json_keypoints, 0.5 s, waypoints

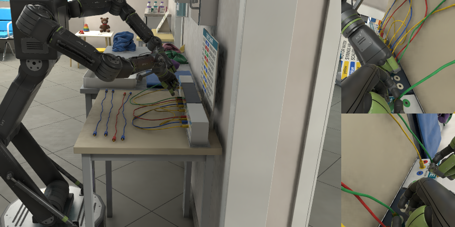R 599 70 51, 56 -18 -81, 6 98 -18, 6, tips 17 32 106, 18 62 108, 7 44 73, -10 40 66, -22 40 58. L 589 201 86, 53 0 -85, 1 100 0, 0, tips 18 -38 107, 19 -55 108, 6 -44 67, -10 -41 60, -21 -40 54. Base. Camera 467 -1667 597, 6 94 -34, 100 -5 3
{"right": {"points": [532.3, 92.4, 147.7, 598.7, 57.6, 53.1, 600.2, 83.3, 48.3], "thumb": [17.3, 31.9, 106.3], "index": [17.8, 62.3, 107.8], "middle": [6.5, 43.9, 73.3], "ring": [-9.6, 40.0, 65.6], "little": [-21.9, 39.7, 58.5]}, "left": {"points": [526.3, 201.2, 188.1, 589.6, 210.6, 86.1, 589.3, 190.6, 86.0], "thumb": [17.5, -37.7, 106.7], "index": [18.8, -55.0, 108.2], "middle": [6.4, -43.9, 67.3], "ring": [-10.3, -41.4, 59.7], "little": [-21.3, -39.9, 54.4]}, "base": [0.0, 0.0, 0.000]}

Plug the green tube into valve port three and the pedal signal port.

{"right": {"points": [528.2, 70.0, 192.2, 577.6, 36.8, 87.2, 585.8, 61.6, 86.5], "thumb": [17.2, 31.8, 106.5], "index": [18.1, 62.4, 107.7], "middle": [6.5, 43.9, 74.2], "ring": [-9.7, 40.1, 65.0], "little": [-20.9, 39.2, 59.3]}, "left": {"points": [545.0, 185.5, 149.4, 592.9, 193.5, 39.2, 592.0, 173.6, 39.2], "thumb": [17.7, -40.8, 105.5], "index": [19.4, -51.7, 106.2], "middle": [6.4, -43.9, 67.1], "ring": [-10.5, -41.7, 59.2], "little": [-20.9, -40.4, 54.0]}}
